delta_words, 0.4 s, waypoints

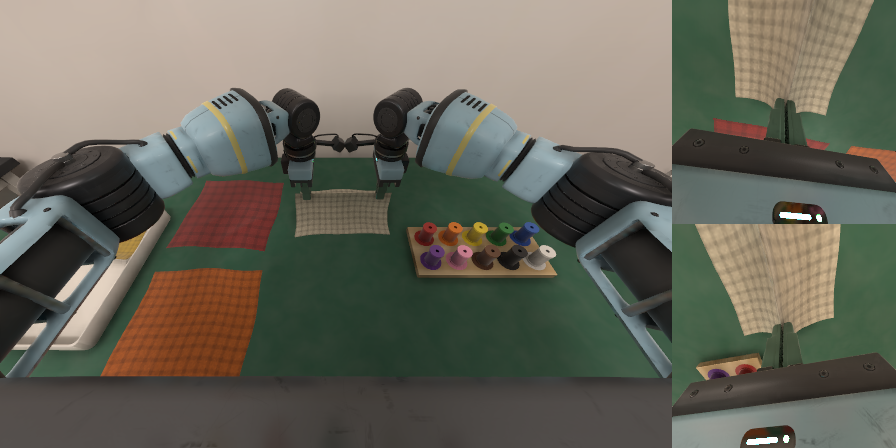R 114 410 422, -1 100 1, -2 -1 100, 2. L -76 411 422, 0 100 0, 1 0 -100, 2. Base. Head 0 52. Camera 479, 0 79 62, 100 0 0

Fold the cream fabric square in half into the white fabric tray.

R up 46 tipaway 0 close 1 L up 44 tipaway 0 open 1 B500500500
